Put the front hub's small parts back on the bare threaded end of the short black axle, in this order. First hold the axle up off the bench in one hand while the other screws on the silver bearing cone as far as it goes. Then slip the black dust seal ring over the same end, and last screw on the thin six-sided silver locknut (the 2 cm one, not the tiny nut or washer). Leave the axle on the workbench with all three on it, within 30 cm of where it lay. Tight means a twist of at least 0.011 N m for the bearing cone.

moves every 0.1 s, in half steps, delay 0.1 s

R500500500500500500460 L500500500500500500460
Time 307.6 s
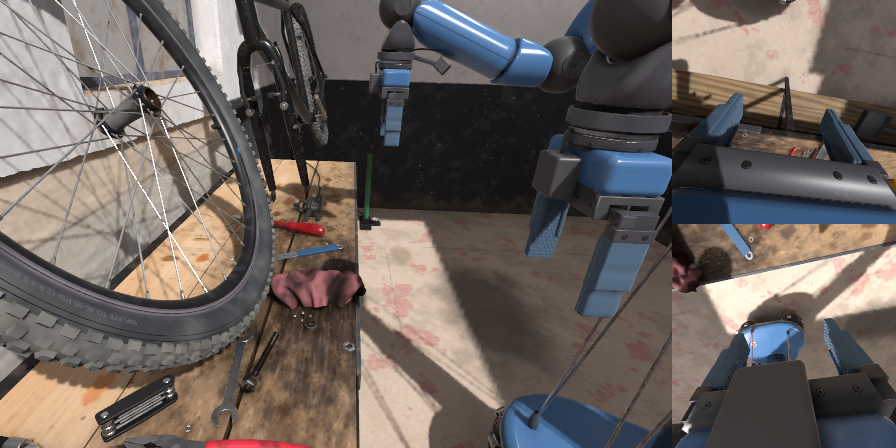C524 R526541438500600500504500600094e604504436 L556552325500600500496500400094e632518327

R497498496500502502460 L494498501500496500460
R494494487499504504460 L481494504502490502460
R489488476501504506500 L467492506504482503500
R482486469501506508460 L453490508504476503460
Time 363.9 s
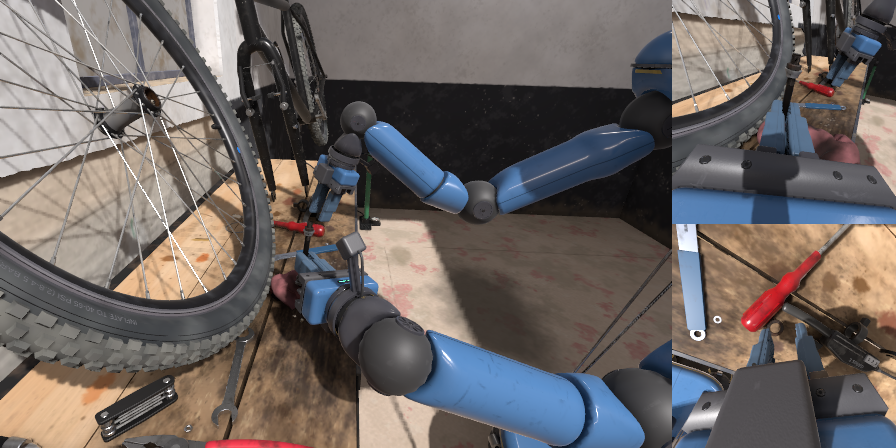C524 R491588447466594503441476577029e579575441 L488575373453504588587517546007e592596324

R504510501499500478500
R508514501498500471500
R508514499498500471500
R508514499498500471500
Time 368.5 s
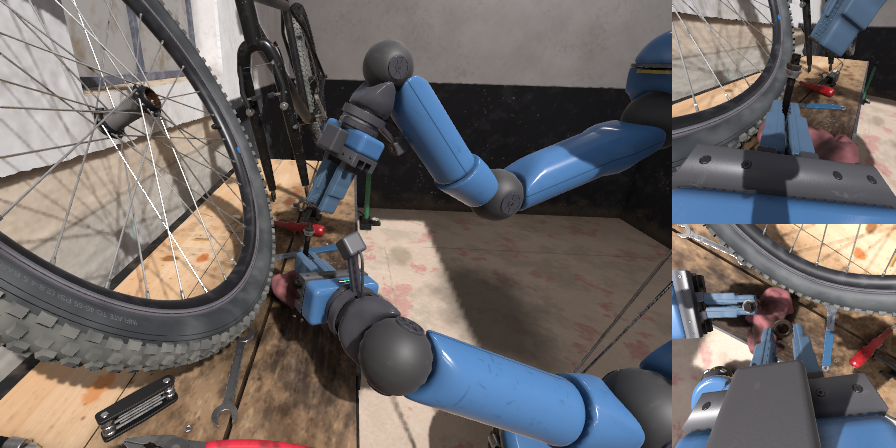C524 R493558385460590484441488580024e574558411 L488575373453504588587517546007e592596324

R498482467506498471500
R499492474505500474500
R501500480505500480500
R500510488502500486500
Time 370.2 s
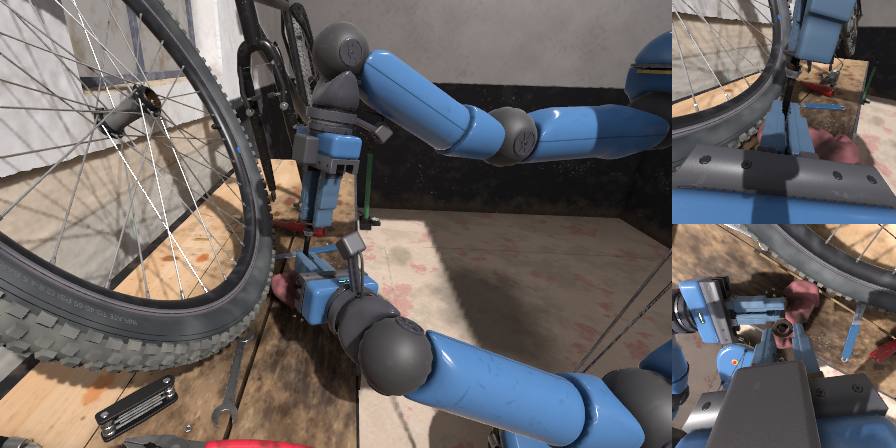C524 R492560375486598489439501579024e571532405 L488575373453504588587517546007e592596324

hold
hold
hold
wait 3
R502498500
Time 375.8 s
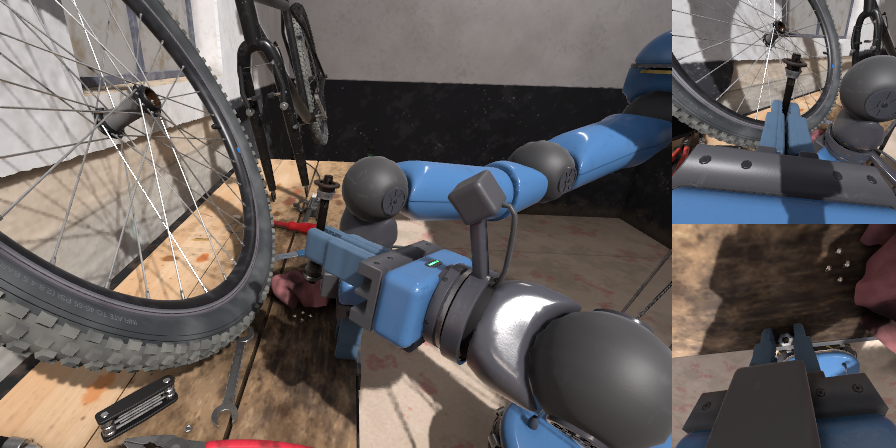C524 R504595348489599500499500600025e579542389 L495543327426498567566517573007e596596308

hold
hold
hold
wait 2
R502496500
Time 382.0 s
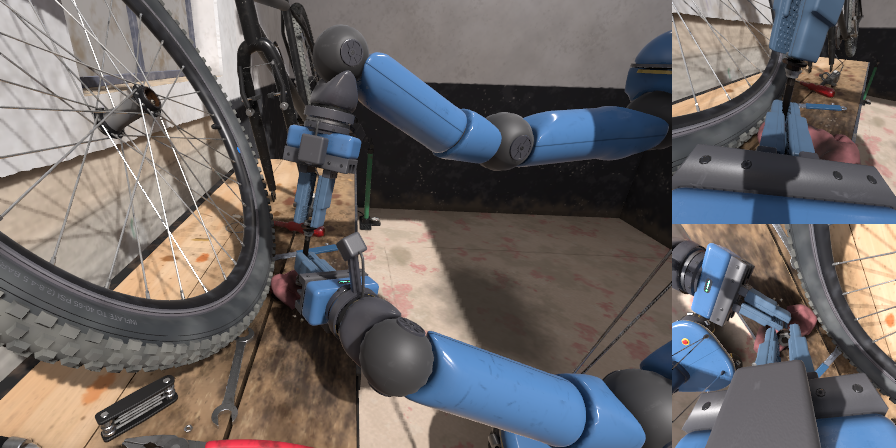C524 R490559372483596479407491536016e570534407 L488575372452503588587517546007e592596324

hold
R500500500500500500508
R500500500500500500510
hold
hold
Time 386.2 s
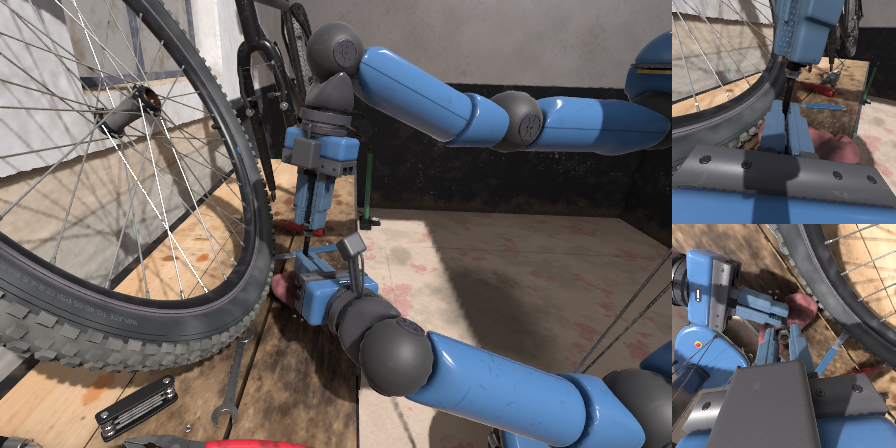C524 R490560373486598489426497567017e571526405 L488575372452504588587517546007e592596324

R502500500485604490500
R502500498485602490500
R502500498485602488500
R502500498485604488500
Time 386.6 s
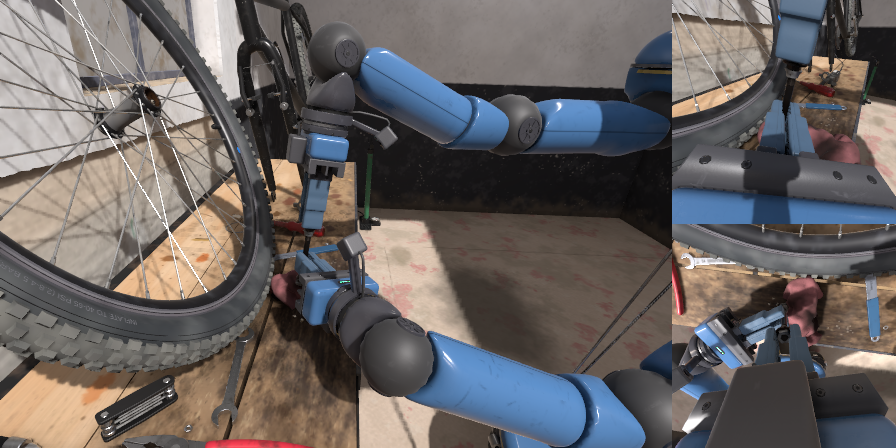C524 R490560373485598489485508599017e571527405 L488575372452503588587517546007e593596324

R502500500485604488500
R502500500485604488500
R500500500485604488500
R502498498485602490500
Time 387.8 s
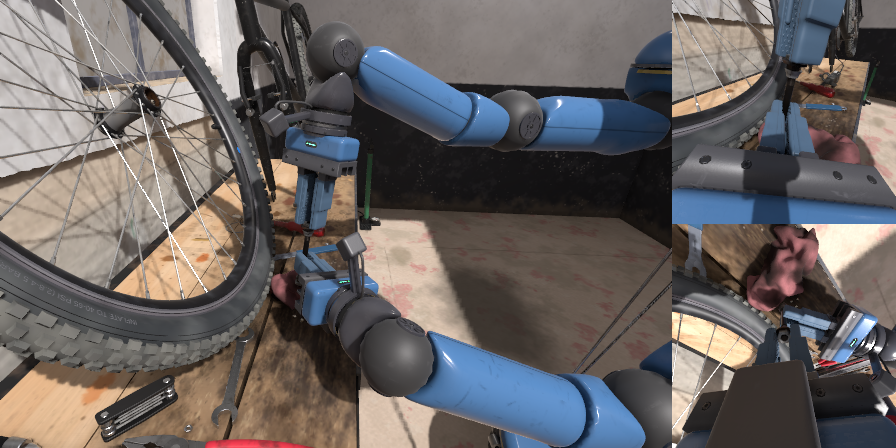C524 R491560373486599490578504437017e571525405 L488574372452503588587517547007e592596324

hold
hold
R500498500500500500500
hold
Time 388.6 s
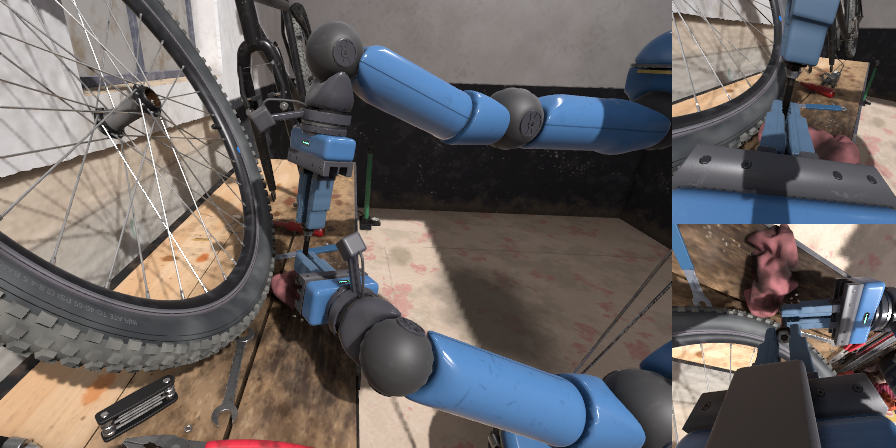C524 R491560373486599490558500419017e571526405 L488575372452503588587517546007e593596324

R500498498
hold
hold
R500500502500492500500
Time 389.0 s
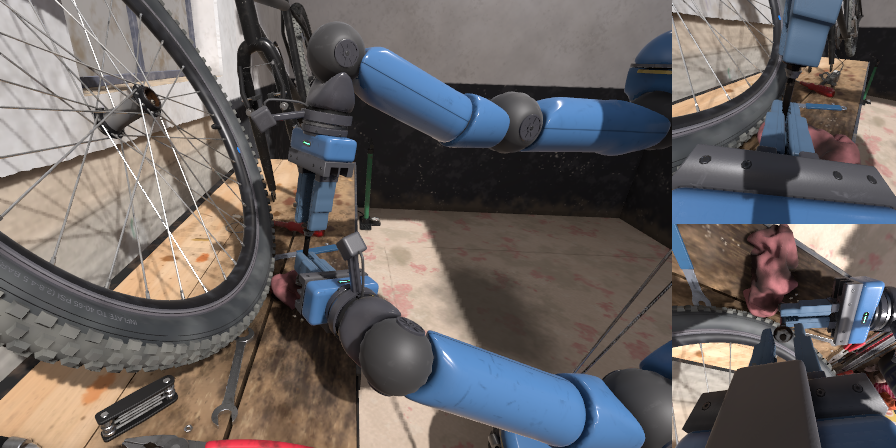C524 R491560373486598490558500419026e571526404 L488575372452503588587517546007e592596324

R500500502506458503500
R500498500511422508500
R502498498513404512500
R502500500513402512500
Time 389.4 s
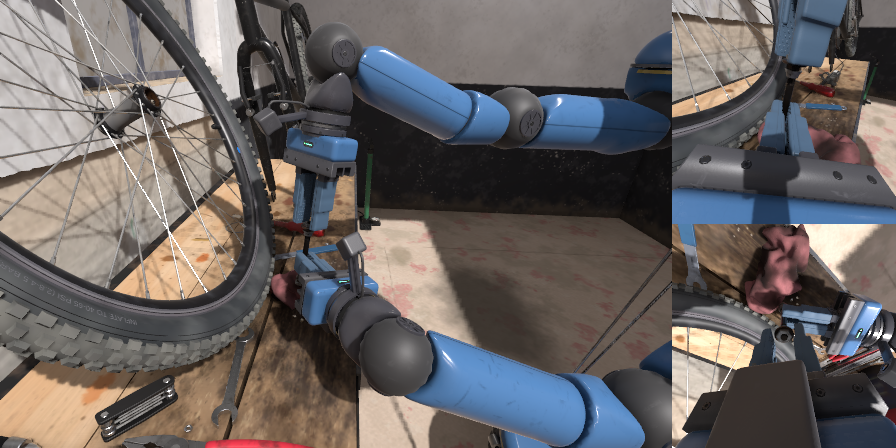C524 R490560373487599489580504440026e571524405 L488575372452503588587517546007e592596324

R500500500515402510500
R500498500515402510500
R502498500515400512500
R502498500513400512500
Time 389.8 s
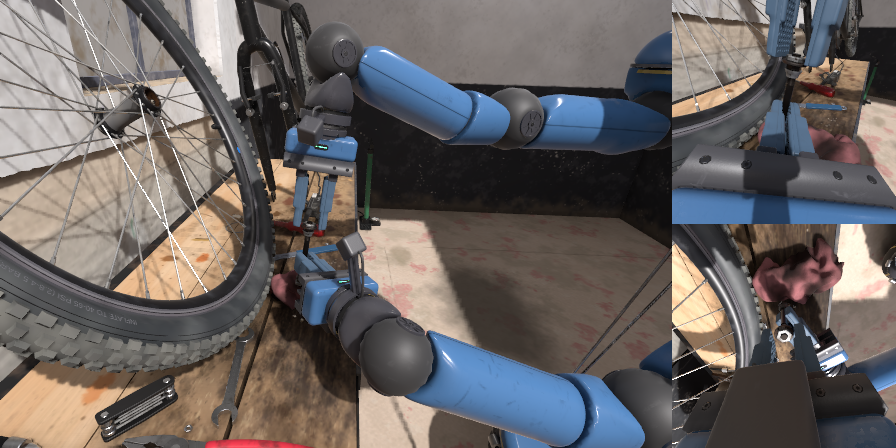C524 R490560373487599490598515511026e571524404 L488575372452503588587517546007e592596324

R500498500513402510500
R500500502515402510500
R502500500515402510500
R502500500515400510500
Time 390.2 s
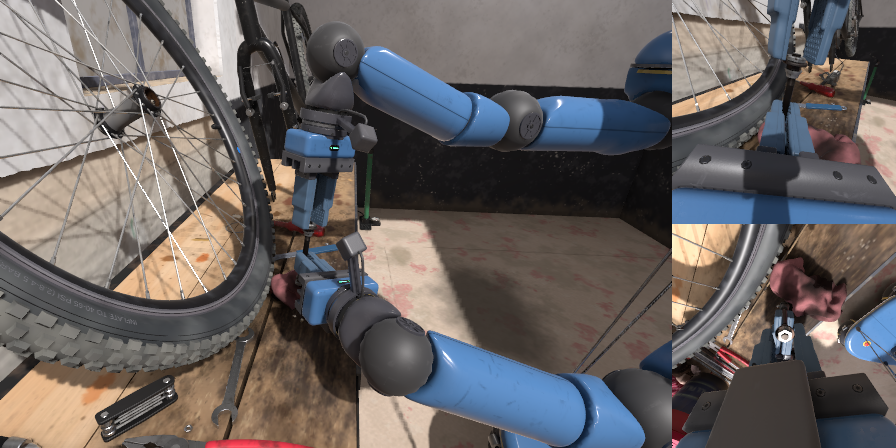C524 R490560373486598490562517576026e571525405 L488575372452503588587517546007e592596324

R500498500513400512500
R500498500513400512500
R502498500515402510500
R502500500515402510500
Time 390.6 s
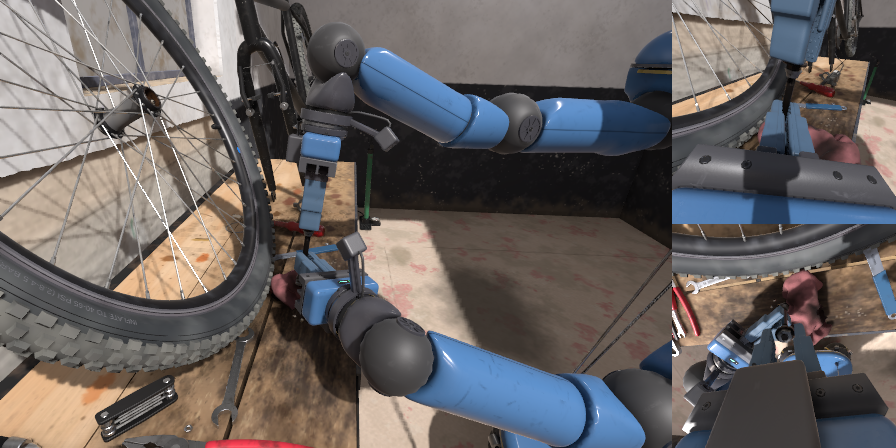C524 R490560373486598489491510599026e571526405 L488575372452503588587517546007e592596324

R500500500513402512500
R500498500513400512500
R502498500515400510500
R502500500515402510500
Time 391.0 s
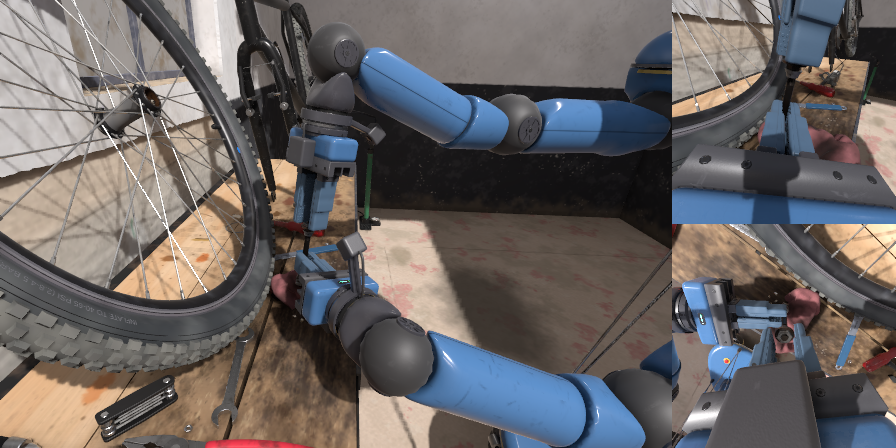C524 R490560373486598489426497567026e571527405 L488575372452503588587517546007e592596324

R500500498515402512500
R500498500513408512500
R500498500507442507500
hold
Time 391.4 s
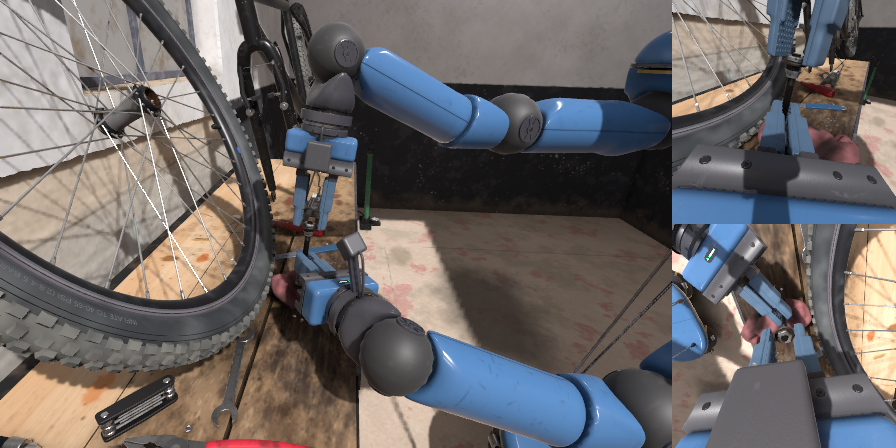C524 R490560373486598489401485494026e571526405 L488575372452503588587517546007e592596324

hold
R502500500500500500497
hold
hold
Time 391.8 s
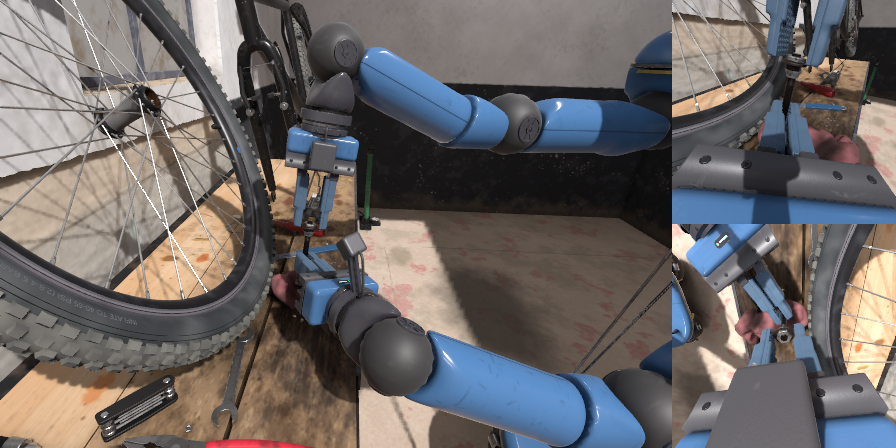C524 R490560373486598489402485491026e571527405 L488575372452503588587517546007e592596324

hold
R500498500500500500497
hold
R502498500500500500497
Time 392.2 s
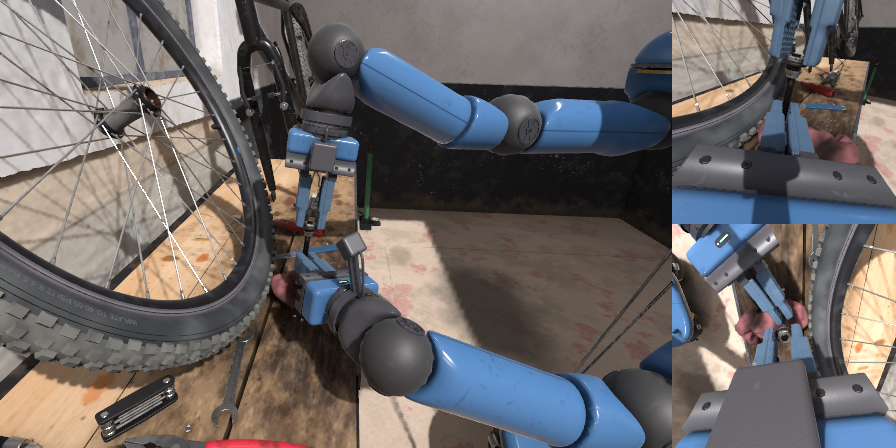C524 R490560373486598489402485491020e571526405 L488575372452503588587517546007e592596324

hold
R500500500500500500497
hold
R502498500500508498500
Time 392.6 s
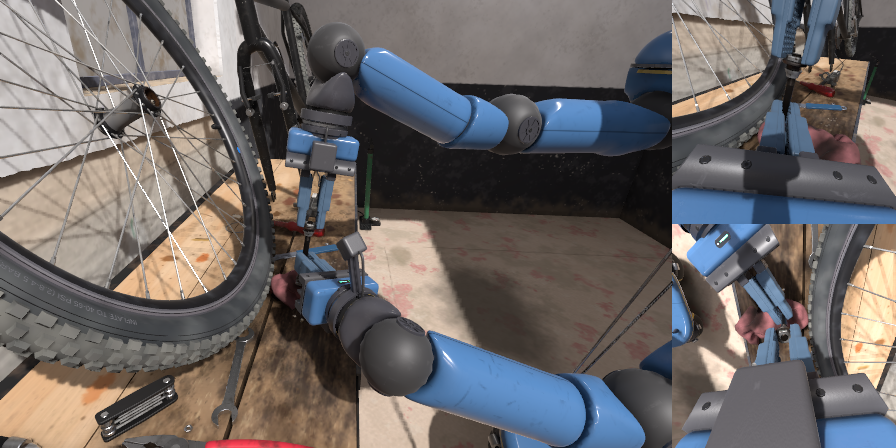C524 R490560373486598489402485491017e571526405 L488575372452503588587517546007e592596324

R502498500495542495496
R500498500489578492509
R500500500487592490500
R502498500487596490500
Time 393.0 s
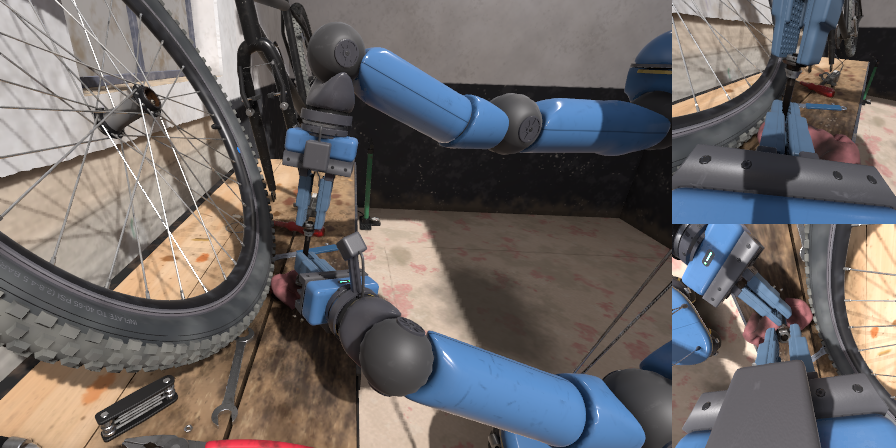C524 R490560373486598489403489522016e571526405 L488575372452503588587517546007e592596324

R502498500487596490500
R502500500485596488500
R502500500485598488500
R502500500485598490500
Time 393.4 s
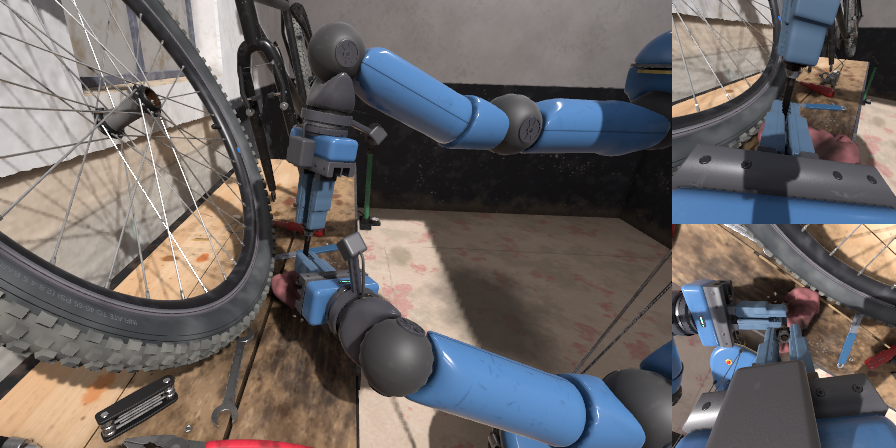C524 R490560373486598489442500581017e571526405 L488575372452503588587517546007e592596324

R502498500487596490500
R502498500485596488500
R500498498485596488500
R500500500487596488500
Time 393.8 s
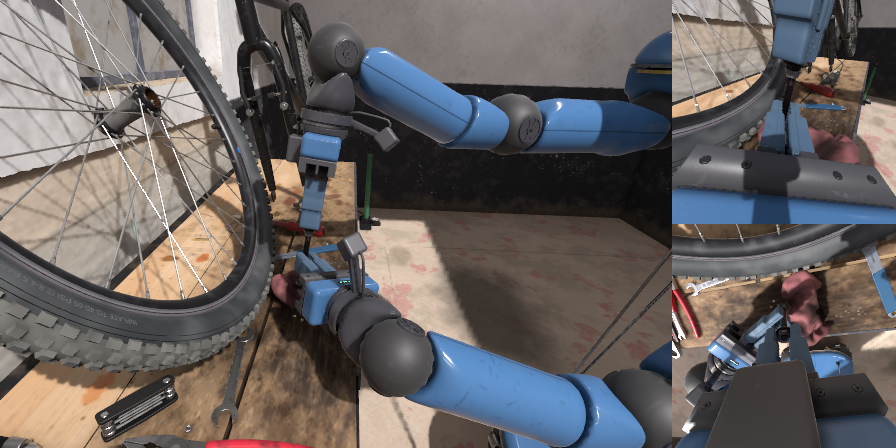C524 R490560373486598489512512598017e571526405 L488574372453503588587517546007e593596324

R502498500487598490500
R502498500485598490500
R500498500485598490500
R500498500487592490509
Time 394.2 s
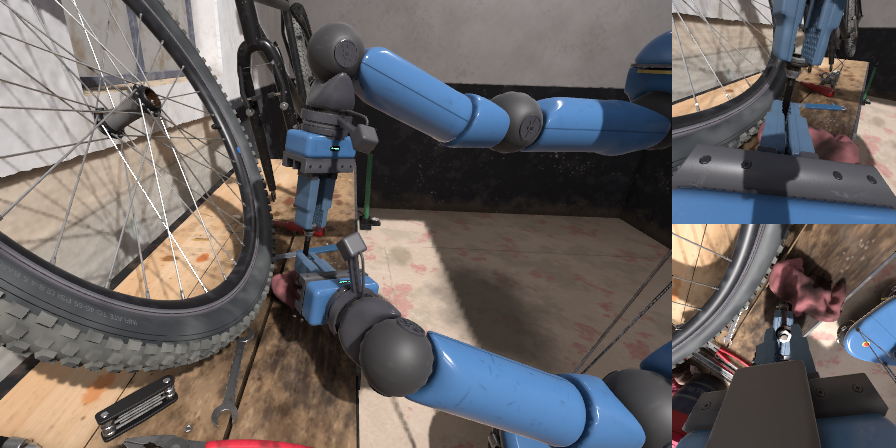C524 R491560373486599490576517563019e571526405 L488575372453503588587517546007e592596324

R502498500493556495500
R502498500498520498500
R500500500
hold
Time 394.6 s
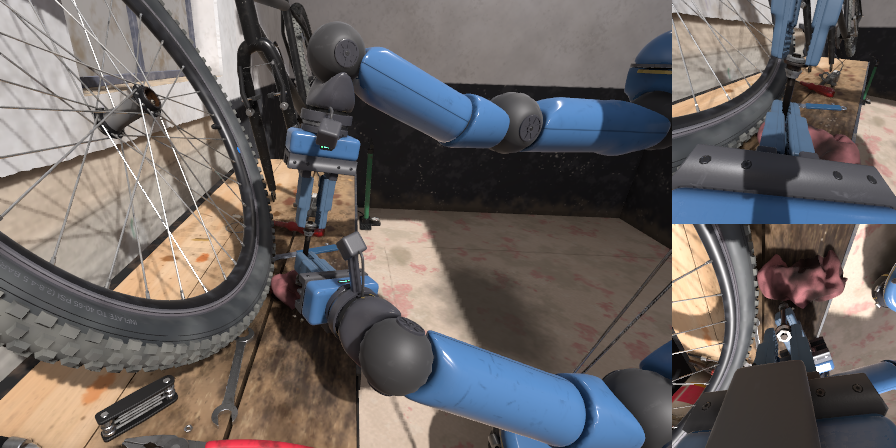C524 R491560373486599490596516524019e571525404 L488575372452503588587517546007e592596324

hold
hold
R502498500500500500514
hold
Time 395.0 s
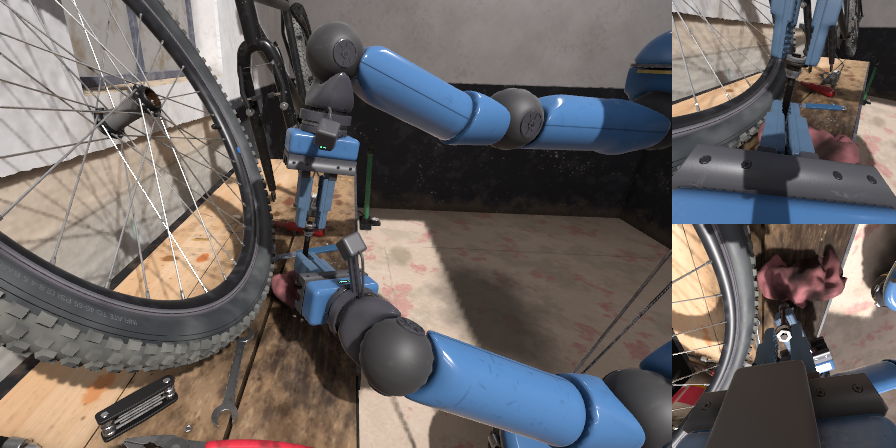C524 R490560373487599490596515524026e571524404 L488575372452503588587517546007e592596324

hold
R500500500
R500494500
R502484502
R505476505500500502500
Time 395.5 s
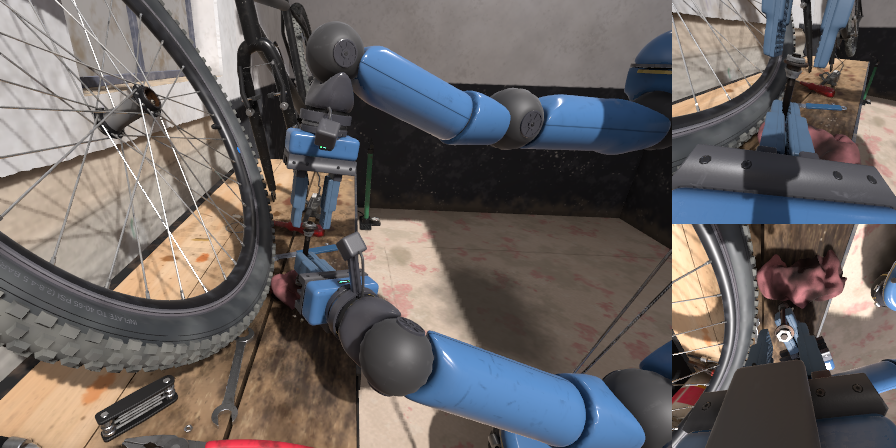C524 R490560373487599490596515524033e571524404 L488575372452503588587517546007e592596324

R507472509497500506500
R506474513496500512500 L500500498496502499500
R506480517496500518500 L501502494490502499500
R507486521495500524500 L500502488482502498500
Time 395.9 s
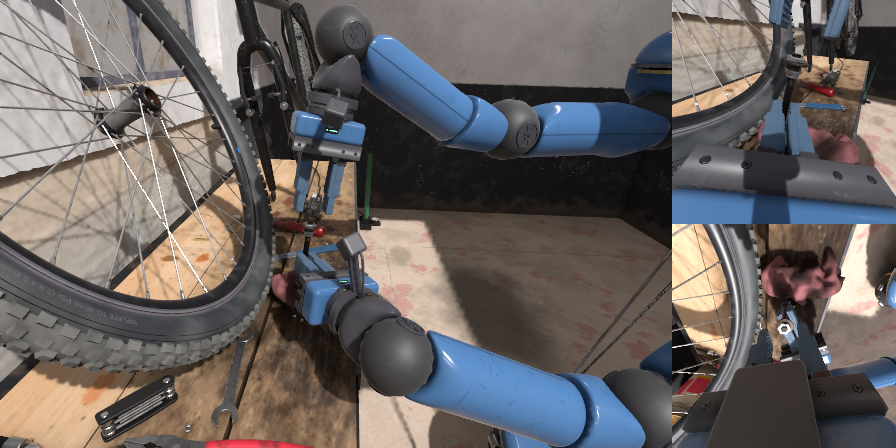C524 R492554375480597488595522523033e571535406 L488575372453506588587518545007e592595324

R509492525492500529500 L500504482476502499500
R510496532492500531500 L501506476470504498500
R511496540494500533500 L501508474466504497500
R513492552494500533500 L502508472464504497500
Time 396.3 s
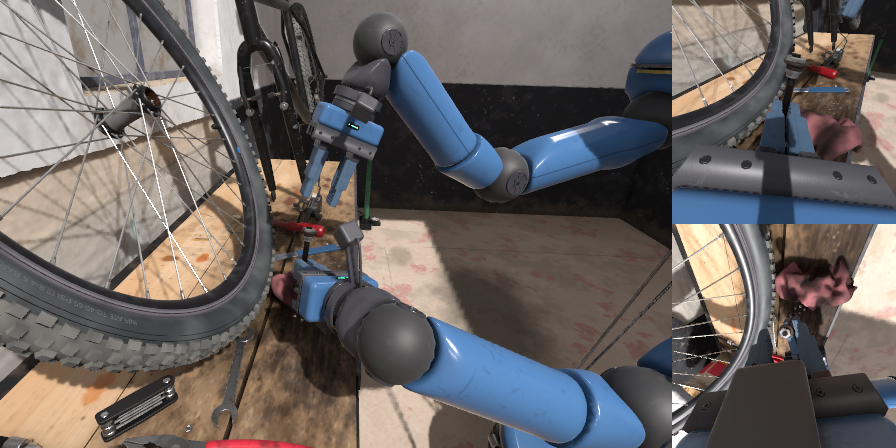C524 R493552380462591483589541522033e573552408 L488576368455520587588524540007e589593323

R519490567496500530500 L500508470462504497500
R522488576497502526500 L500506470462504497500
R522488576497500522500 L502506470464504497500
R519490567500500516500 L502506470464504497500
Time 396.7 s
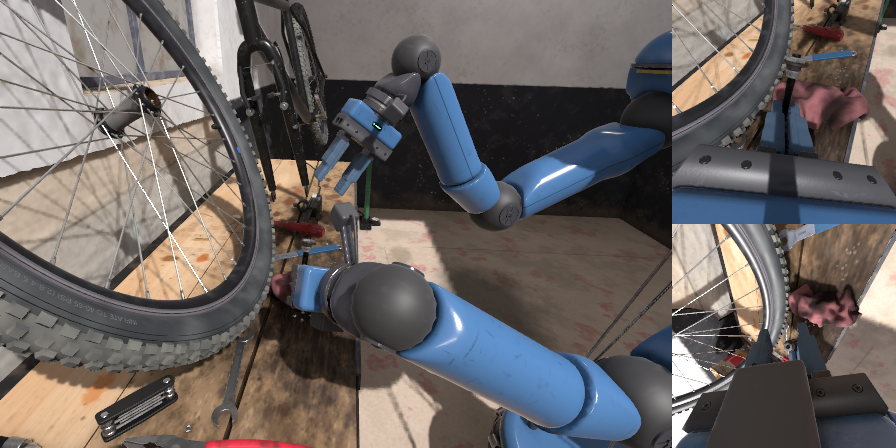C524 R497551394442579480577561520033e578568416 L488578362458545579590532530007e584587321

R515492552501500510500 L500508470464504495500
R510494532499500506500 L500506470464504495500
L500506468462504497500
L501506466462504497500
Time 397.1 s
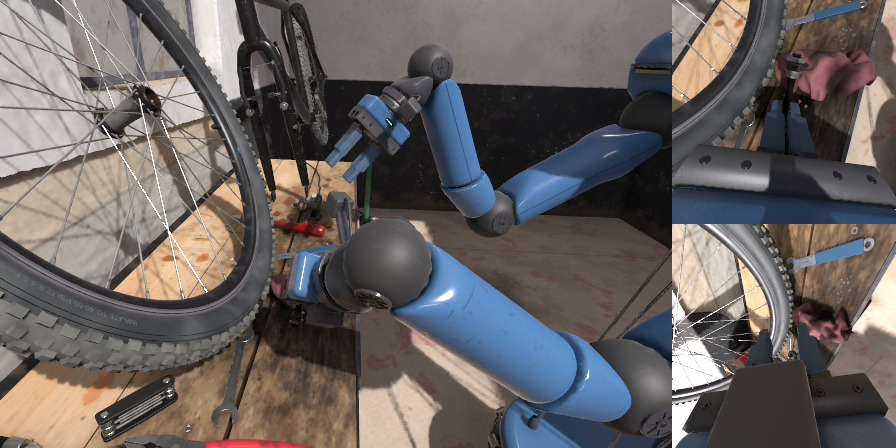C524 R500549406435573480571568519033e580574424 L488580355462566565592536517007e579582322

L502504468464504497500
L502504468464506497500
L501504466464506497500
L501504466464504497500
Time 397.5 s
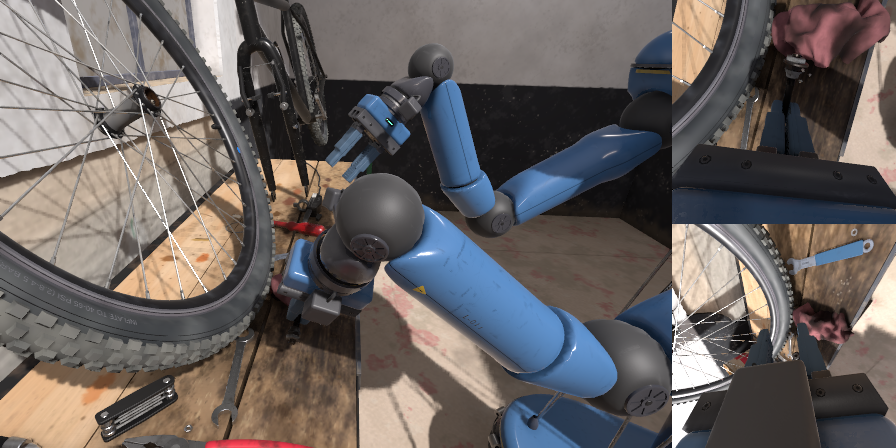C524 R500549406435573480571568519033e580574424 L488582347466584542593537502007e575575325

L501502466464504497500
L501502466464504497500
L501502466464504495500
L502506470467504492500
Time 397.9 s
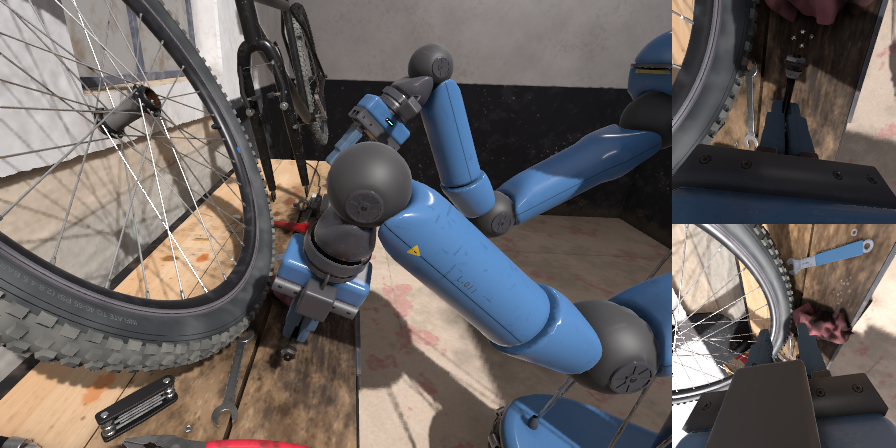C524 R500549406435573480571568519033e580574424 L488582340469592522594534491007e573572327

L501510476473504488500
L500518484480502481500
L499526490487502474500
L499528496494502473500
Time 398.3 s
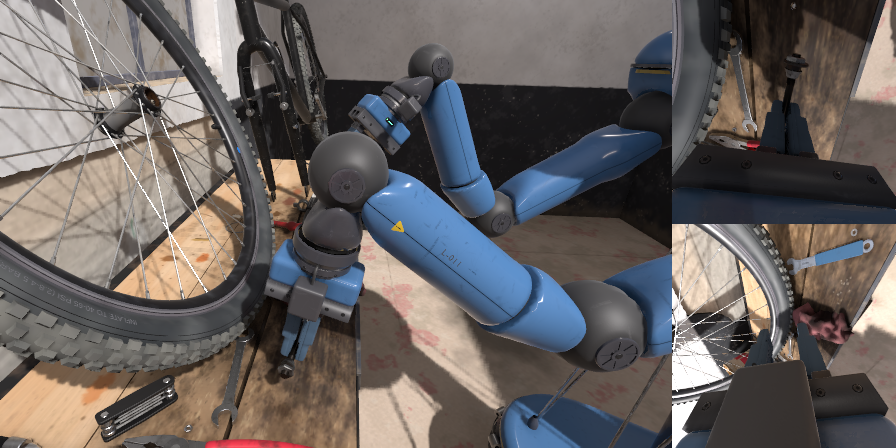C524 R500549406435573480571568519033e580574424 L488585334479598503596522482007e570567330

L500528498497500475500
L502524500498500482500
L502518500500500488500
L502512500501500494500
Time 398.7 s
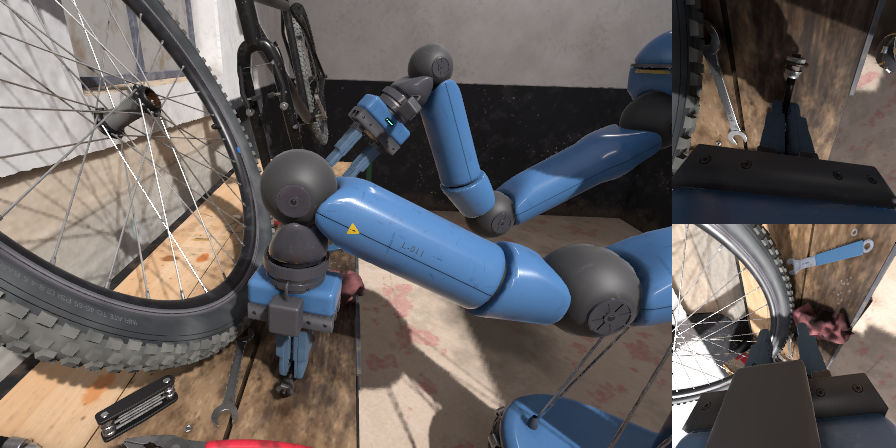C524 R500549406435573480571568519033e580574424 L488592334497600500598503481007e566557331

L500508500
hold
L500502500
hold
